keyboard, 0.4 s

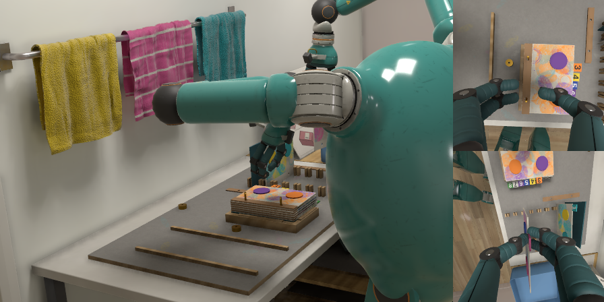R 229 363 1830, -10 99 -1, -79 -8 60, 0, tips 0 -7 144, 12 6 146, -12 7 146. L 62 503 1625, -29 94 18, 54 1 84, 27, tips 0 23 130, 12 -21 131, -12 -21 131. Base. Camera 655, -2 26 97, 100 7 0

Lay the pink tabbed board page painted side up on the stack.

R> a34 f21 s3 k18 e23 j4
